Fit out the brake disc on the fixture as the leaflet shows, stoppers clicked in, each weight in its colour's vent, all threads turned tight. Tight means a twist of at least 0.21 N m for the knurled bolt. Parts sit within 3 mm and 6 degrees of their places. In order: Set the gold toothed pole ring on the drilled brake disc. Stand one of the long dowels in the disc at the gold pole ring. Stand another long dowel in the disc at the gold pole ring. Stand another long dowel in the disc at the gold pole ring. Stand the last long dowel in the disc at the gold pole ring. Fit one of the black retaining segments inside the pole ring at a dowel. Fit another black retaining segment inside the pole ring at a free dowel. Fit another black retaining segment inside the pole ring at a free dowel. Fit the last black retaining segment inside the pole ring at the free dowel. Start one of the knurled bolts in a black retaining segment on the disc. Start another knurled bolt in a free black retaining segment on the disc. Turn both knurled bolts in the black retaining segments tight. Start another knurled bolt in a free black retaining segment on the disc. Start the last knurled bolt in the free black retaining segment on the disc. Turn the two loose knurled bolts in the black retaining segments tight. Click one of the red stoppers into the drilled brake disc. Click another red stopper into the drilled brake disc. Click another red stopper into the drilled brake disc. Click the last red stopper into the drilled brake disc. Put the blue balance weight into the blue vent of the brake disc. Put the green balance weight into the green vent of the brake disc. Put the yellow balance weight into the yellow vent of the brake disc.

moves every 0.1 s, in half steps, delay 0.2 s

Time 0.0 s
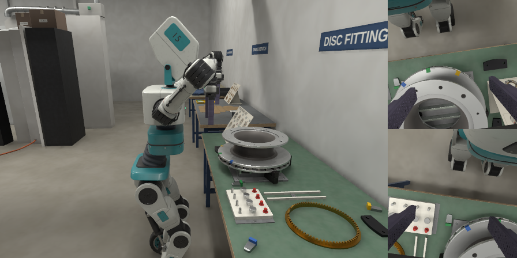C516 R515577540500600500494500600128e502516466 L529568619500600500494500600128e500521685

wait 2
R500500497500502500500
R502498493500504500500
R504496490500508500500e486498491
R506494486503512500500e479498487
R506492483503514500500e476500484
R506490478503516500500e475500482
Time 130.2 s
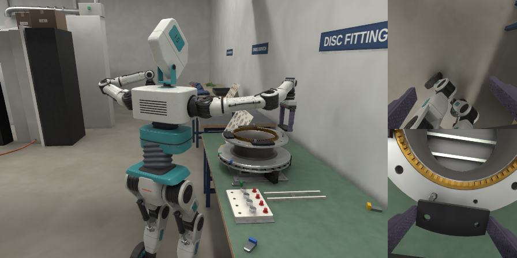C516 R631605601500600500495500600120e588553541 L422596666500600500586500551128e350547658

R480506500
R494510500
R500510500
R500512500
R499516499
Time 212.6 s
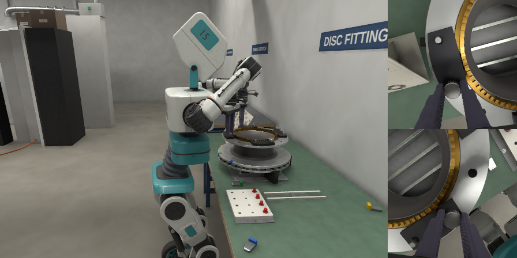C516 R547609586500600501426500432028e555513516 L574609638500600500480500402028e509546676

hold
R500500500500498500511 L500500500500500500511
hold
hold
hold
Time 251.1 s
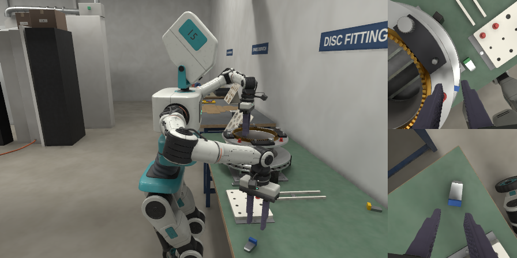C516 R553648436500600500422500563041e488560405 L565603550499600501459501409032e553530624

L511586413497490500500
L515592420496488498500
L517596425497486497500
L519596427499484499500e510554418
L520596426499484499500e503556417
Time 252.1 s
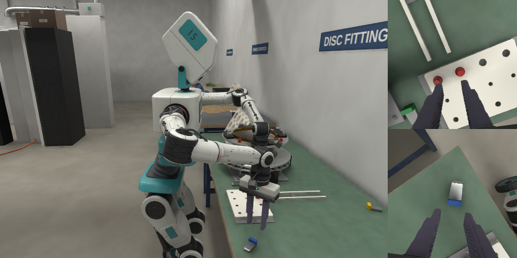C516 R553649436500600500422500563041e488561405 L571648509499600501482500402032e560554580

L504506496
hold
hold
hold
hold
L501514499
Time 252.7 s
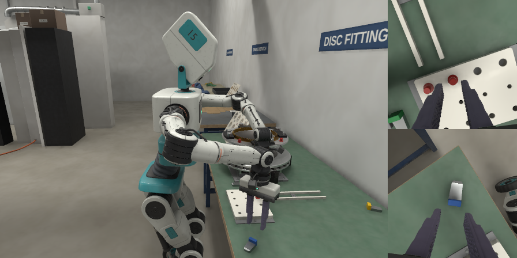C516 R553648436500600500422500563041e488561405 L572651505500600500486500401032e558559575

L500530497
L499536499
L500534500
L501530499
L501524499
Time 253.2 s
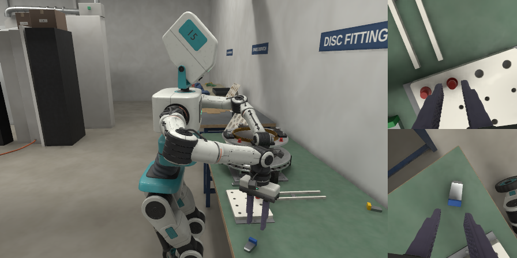C516 R553648436500600500422500563041e488561405 L572657505500600500486500401032e558563574

L500514500
hold
hold
L500500500500500500468
hold
hold
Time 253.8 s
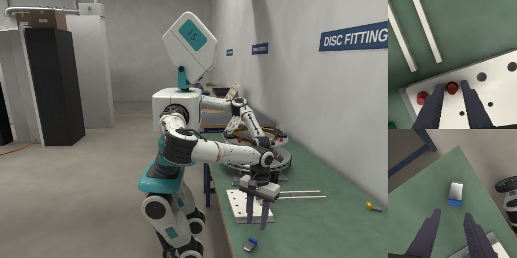C516 R553648436500600500422500563041e488561405 L572662505500600500486500401032e558566573

hold
hold
hold
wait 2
L500476500
L501448501e505462509
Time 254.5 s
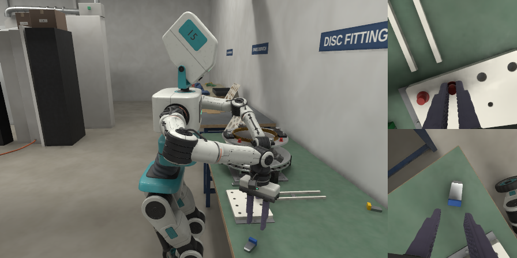C516 R553648436500600500422500563041e488561405 L572662505500600500486500401013e558566573

L505426511500496500500e507446516
L511414526500492500500
L519404540501488501500
L524400552501484501500
L524400560501482501500e503438561
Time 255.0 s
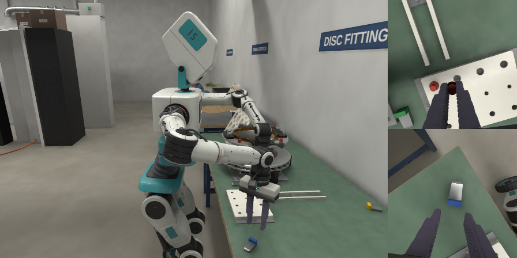C516 R553649436500600500422500563041e488560405 L575641510501600500492500400013e560552581

L527402566501480501500e498440562
L529406569501480501500e494446564
L531412573501478501500e490452565
L529418580501478501500e487458568
L530424587501478501500e484464570
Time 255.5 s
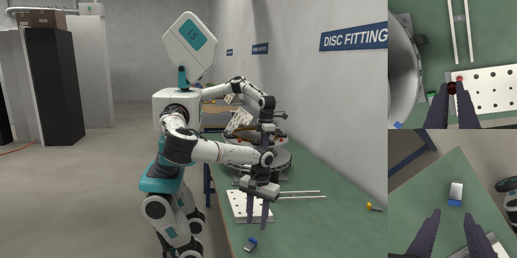C516 R553648436500600500422500563041e488560405 L582616526500600500509500400013e560539596

L535434594501476501500e483472572
L536444598501474501500e480480572
L536456604501474499500e480486572
L537468608501476499500e477492572
L537478611501476501500e476500567
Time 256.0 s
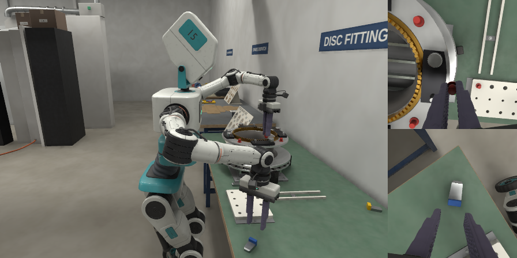C516 R553649436500600500422500563041e488560405 L591598552500600499532499405013e555530616

L535488613501476501500e477506563
L537496614501476499500e477508560
L535502615501478499500e477512555
L535508615501478501500e479516548
L535514613501476501500e482518542
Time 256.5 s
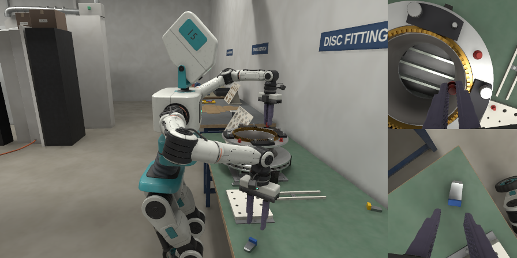C516 R553649436500600500422500563041e488560405 L602594587500600499555499416013e547531639

L533522613501476499500e481518541
L531528611501474499500
L529536603501472499500
L523540591501472499500
L517536567501474499500
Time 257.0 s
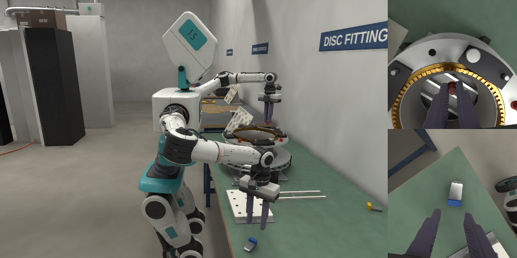C516 R553648436500600500422500563041e488560405 L610599615500600499572500431013e543536647

L509528541500480500500
L502516520503490500500
hold
hold
hold
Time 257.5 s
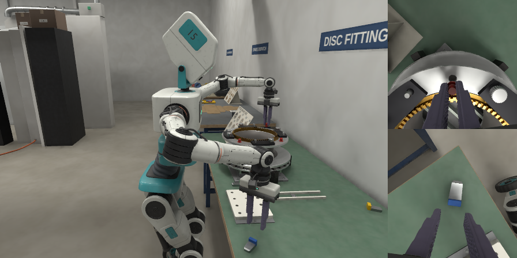C516 R553648436500600500422500563041e488560405 L613607629500600500583500444013e542541652

L506510503
L511522506e506504494
L508522506e504502496
L503516503
L500516500
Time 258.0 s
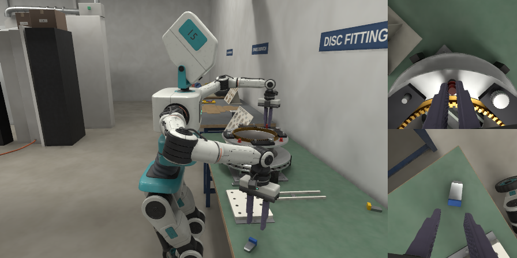C516 R553648436500600500422500563041e488560405 L615610629500600500583500444013e543542651

L500516500
L500518500
L500520500
L500526500
L500534500499500501500
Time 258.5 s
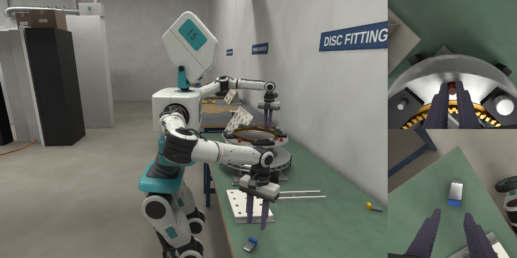C516 R553648436500600500422500563041e488560405 L615613630501600501583500444013e543543651

L500534500
hold
hold
L501522499
L501512499
L501502499
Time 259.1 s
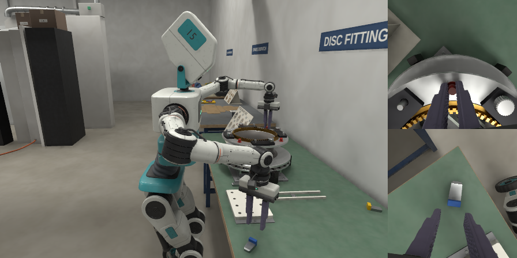C516 R553649436500600500422500563041e488560405 L615613630501600500583500444013e543544652

L501494499
L501492499
hold
hold
L501492499500500500519
hold
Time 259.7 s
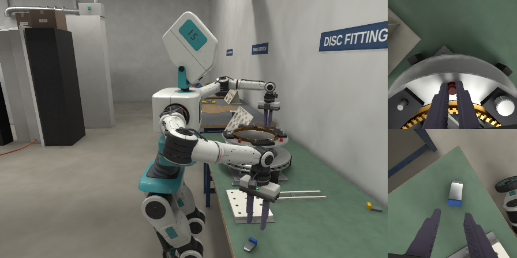C516 R553648436500600500422500563041e488560405 L615613630500600500583500444013e543544652

hold
hold
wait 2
L499488499
L499464499
L493446479e497474491
